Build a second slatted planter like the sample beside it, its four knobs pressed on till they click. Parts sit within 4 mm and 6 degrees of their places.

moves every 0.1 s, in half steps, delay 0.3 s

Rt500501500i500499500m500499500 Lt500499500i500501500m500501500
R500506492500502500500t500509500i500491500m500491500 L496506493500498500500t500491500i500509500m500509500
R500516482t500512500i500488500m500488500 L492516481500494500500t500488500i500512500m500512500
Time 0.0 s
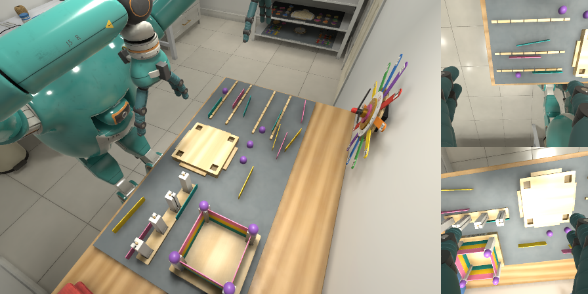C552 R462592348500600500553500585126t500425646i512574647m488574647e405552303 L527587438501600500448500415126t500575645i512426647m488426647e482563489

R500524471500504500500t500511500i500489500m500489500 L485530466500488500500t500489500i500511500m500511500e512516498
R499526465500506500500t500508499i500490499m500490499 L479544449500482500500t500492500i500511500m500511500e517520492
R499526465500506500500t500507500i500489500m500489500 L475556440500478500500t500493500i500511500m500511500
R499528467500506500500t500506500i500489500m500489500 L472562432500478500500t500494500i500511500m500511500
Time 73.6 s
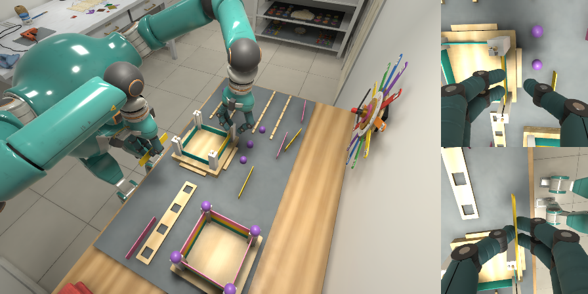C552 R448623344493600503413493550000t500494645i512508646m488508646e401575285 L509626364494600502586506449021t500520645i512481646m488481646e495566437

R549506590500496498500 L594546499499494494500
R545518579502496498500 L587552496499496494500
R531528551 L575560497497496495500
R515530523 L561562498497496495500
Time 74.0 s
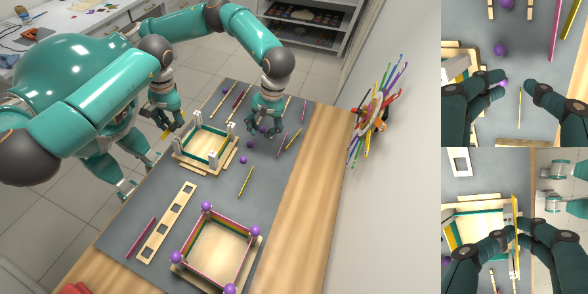C552 R460621364492600503412492547000t500494645i512508646m488508646e418572300 L530633363497600501588503452021t500520645i512481646m488481646e496573430

R504520507 L536552499
L514538497
L504520499
R500500498500498500500
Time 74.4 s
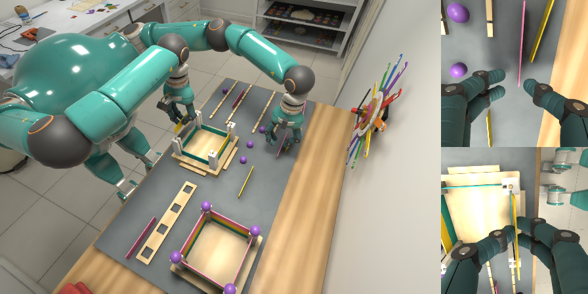C552 R466627373493600503411492546000t500494645i512508646m488508646e427575310 L545645363500600500589500454021t500520645i512481646m488481646e497584422

hold
hold
R504508497501504504500 L498510498t500497500i500503500m500504500
R505516497503506505500 L497520496t500496500i500504500m500505500
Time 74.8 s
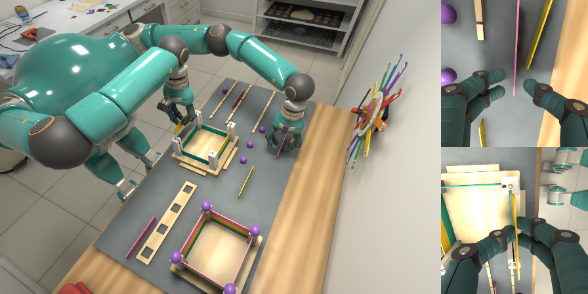C552 R466627373493600504411492545000t500494645i512508646m488508646e427575310 L546649363500600499589499454021t500520645i512481646m488481646e497587420

R504518497 L499526496500498500500
R500514500 L500524498t500496500i500504500m500505500
R498514500 L500518500t500496500i500504500m500505500
R500518500 L500512502i500504500m500505500
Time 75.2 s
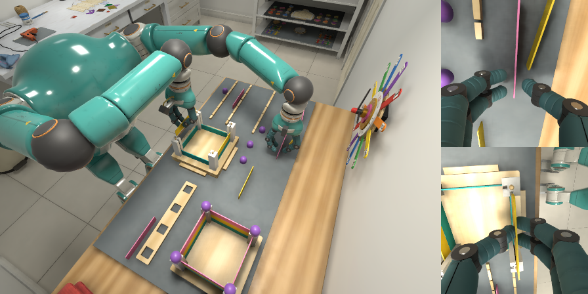C552 R466630373491599505412489547000t500494645i512508646m488508646e428577310 L545651362501600499589499454016t500517645i512484646m488484647e497588420

R500528500e502506500 L500506500t500496500i500504500m500505500
R500538500 Lt500496500i500504500m500505500
R500544500 Li500504500m500505500
R500544500 Lt500496500i500504500m500504500
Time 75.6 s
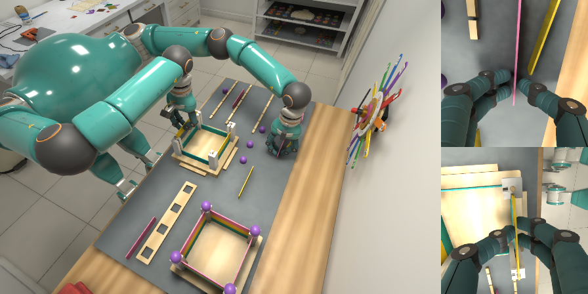C552 R466633373491599505412490547000t500494645i512508646m488508646e428579309 L545655362501600499589499455007t500513645i512488646m488490647e498590420

R500532500 Lt500498501i500504501
R500520500 Lt500501500i500502500m500500499
Lt500495497i500504498m500505497
Lt500488494i500508496m500510496
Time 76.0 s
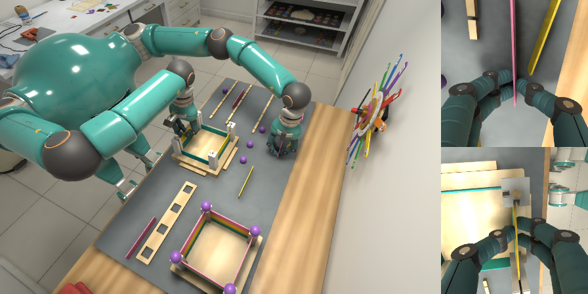C552 R466642373491599505412489547000t500494645i512508646m488508646e429583309 L545655362501600499589499455000t500509645i512492647m488494647e498590420

Lt500484492i500510495m500513495
Li500510495m500512495
Rt500511495i500491496m500491496 Li500511495
Rt500504499i500497499m500497499 Lm500512494
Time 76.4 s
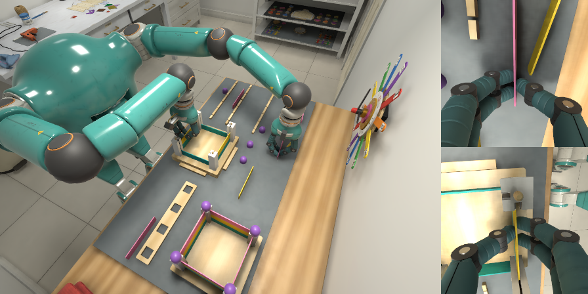C552 R466644373491599505412490547000t500494645i512508646m488508646e429584309 L545655362501600499589499455000t500509645i512493646m488495646e498590420

Rt500499500i500501500m500501500
Rt500498500i500502500m500502500
Rt500497500i500503500m500503500
Rt500496500i500504500m500504500
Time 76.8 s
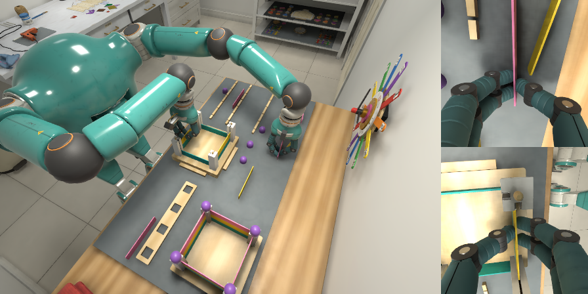C552 R466644373491599505412490547000t500493646i512508646m488509646e429584309 L545655362501600499589499455000t500508645i512494646m488495646e498590420

Rt500488500i500510500m500510500
Ri500507500m500507500
Rt500492500i500505500
Ri500502500m500502500
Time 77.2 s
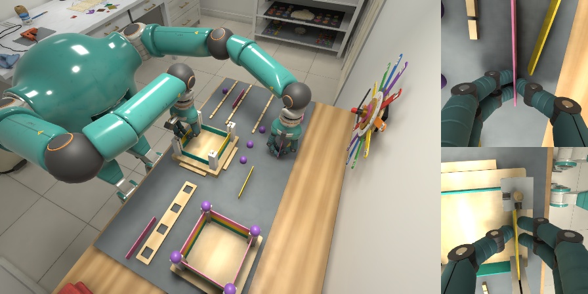C552 R466644373491599505412490547005t500490646i512512646m488512646e429584309 L545655362501600499589499455000t500508645i512494646m488495646e498590420

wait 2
L500498500
R500498500 L500486500
R500496500 L500468500
R500484500 L498446500
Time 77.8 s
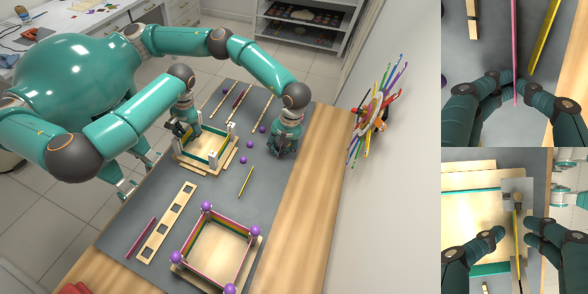C552 R466644373491599505412490547022t500480646i512519646m488519646e429584309 L545655362501600499589499455000t500508645i512494646m488495646e498590420

R500466500 L492432500
R500442500 L472418493502502502500
R499426496e489456504 L449412490503502504500
R495420476498500498500 L428418488503500504500
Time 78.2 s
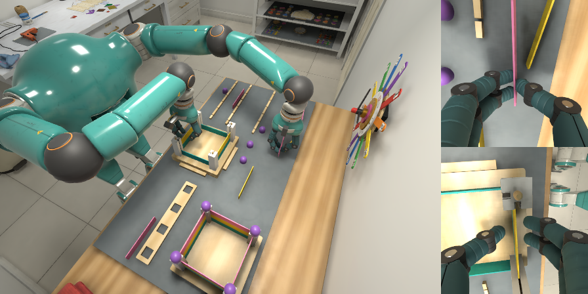C552 R466642373491599505412490547022t500480646i512519646m488519646e429584309 L545649362501600499589499455000t500508645i512494646m488495646e497587420

R490424453 L414434487503500504500e489442525
R486440429497498496500 L403450483503500504500
R484458413497498495500 L398462482503500505500
R483470406497500495500 L396474481
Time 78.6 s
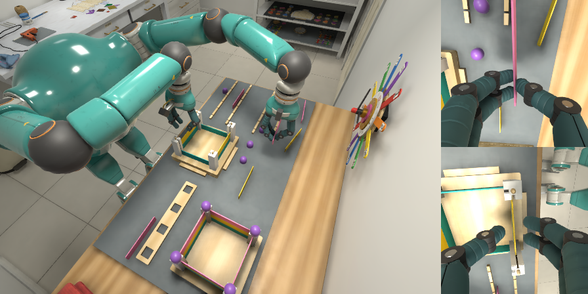C552 R466628371492600505412490547022t500480646i512519646m488519646e426576309 L535631360499600501589501455000t500508645i512494646m488495646e495576423

R482478404497500496500e441494443 L394484481501502504500
R482486402497498496500e437498443 L398500482501500504500
R482492402497498495500e438504447 L409516486501500506500
R483502409497500495500e441510453 L441528490
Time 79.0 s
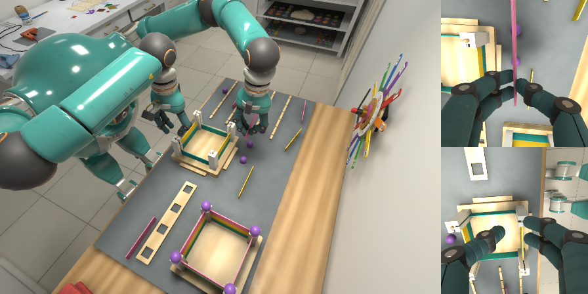C552 R462617353495600503412494547022t500480646i512519646m488519646e416572297 L513622357496600502589504455000t500508645i512494646m488495646e493567428

R486512421497500496500e449512461 L472532493
R492524451 L491522498
R498526478 L500508500
R499518494
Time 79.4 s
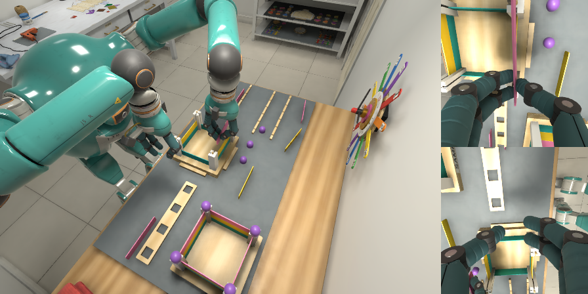C552 R458616332499600501411499546022t500480646i512519646m488519646e402573286 L494625354494600503589507454000t500508645i512494646m488495646e492564428

R500506500500500498500
hold
hold
R500500500 L500504498503508504500
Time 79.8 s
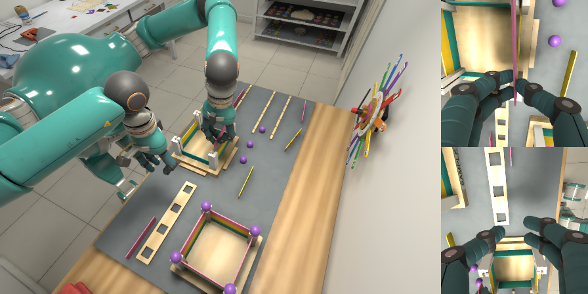C552 R457620325499600500411499546022t500480646i512519646m488519646e398576282 L493628354493600503589507454000t500508645i512494646m488495646e492565428

L502508498503514505500
L501510496503510504500
L500508498
L500510500
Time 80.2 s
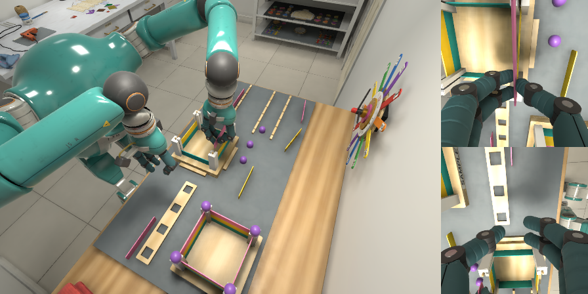C552 R457620325500600500411500546022t500480646i512519646m488519646e397576282 L493628354492600504588509452000t500508645i512494646m488495646e492566427

L500512502
L500514500
L500516500
L500524500
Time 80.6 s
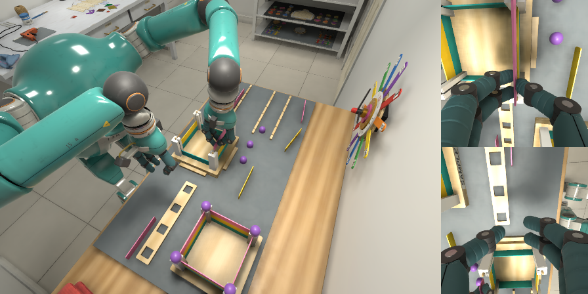C552 R457620325500600500411500546022t500480646i512519646m488519646e397576282 L493630354491599506585510449000t500508645i512494646m488495646e492567425

L500530500
L500526500
L500516500
L500508500
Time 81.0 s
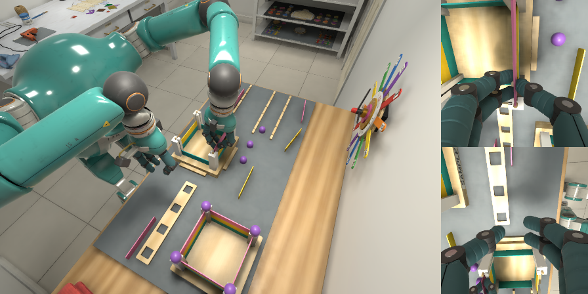C552 R457620325500600500411500546022t500480646i512519646m488519646e397576282 L493634354491599506585510449000t500508645i512494646m488495646e493569425

hold
hold
hold
Lt500492497i500506498m500506498
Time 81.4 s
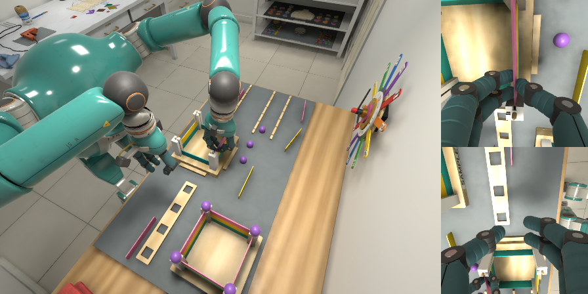C552 R457620325500600500411500546022t500480646i512519646m488519646e397576282 L493638354491599506585510449000t500508645i512494646m488495646e494571425

Lt500499500i500501500m500501500
Lt500502500i500499500m500499500
Lt500503500i500497500m500497500
Lt500503499i500496499m500496499
Lt500508500i500492500m500489500
Lt500508500i500491500m500488500
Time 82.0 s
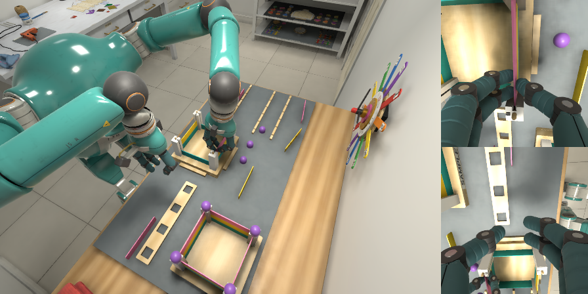C552 R457620325500600500411500546022t500480646i512519646m488519646e397576282 L493638354491599506585510449000t500510645i512492647m488494647e494571425

hold
Li500495500m500495500
hold
Lt500501500
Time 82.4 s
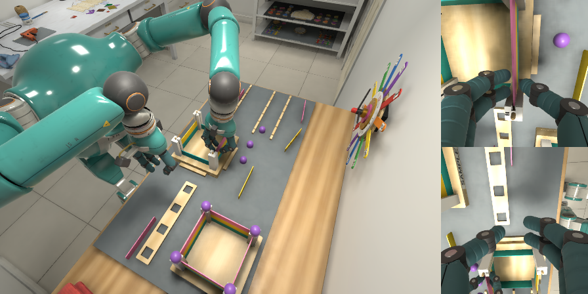C552 R457620325500600500411500546022t500480646i512519646m488519646e397576282 L493638354491599506585510449014t500517645i512486646m488486647e494571425

hold
L500498500
hold
L500488500
L500472500e492482502
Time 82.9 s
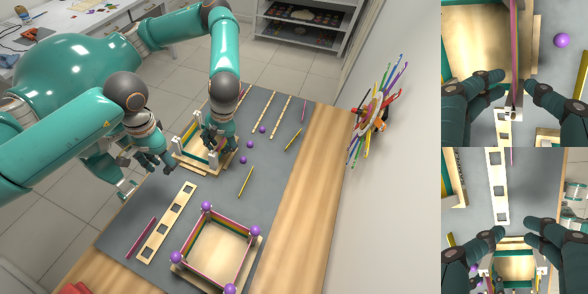C552 R457620325500600500411500546022t500480646i512519646m488519646e397576282 L493638354491599506585510449022t500520645i512481646m488481647e494571425

R511500502 L509452504498502498500
R529498504 L524436509497502496500
R557500507498500498500 L551442520497504495500
R584506509497500496500 L580468533494506491500
